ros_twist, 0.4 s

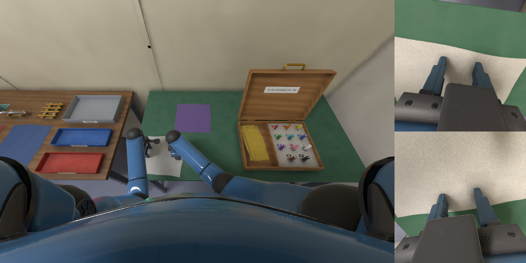R 412 115 13, 0 0 -100, 100 -7 0, 48. L 427 305 14, 0 0 -100, 100 -7 0, 48. Base. Head 0 60. Camera 97 0 848, 50 0 -87, 0 -100 0

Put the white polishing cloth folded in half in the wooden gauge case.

right_twist: {linear: {x: 0.001, y: 0.001, z: -0.002}, angular: {x: 0.00, y: 0.00, z: 0.00}}
right_gripper: {position: 0.048}
left_twist: {linear: {x: -0.001, y: 0.000, z: -0.007}, angular: {x: 0.00, y: 0.00, z: 0.00}}
left_gripper: {position: 0.048}
cmd_vel: {linear: {x: 0.000, y: 0.000}, angular: {z: 0.000}}
head: {pan: 0.00, tilt: 0.00}
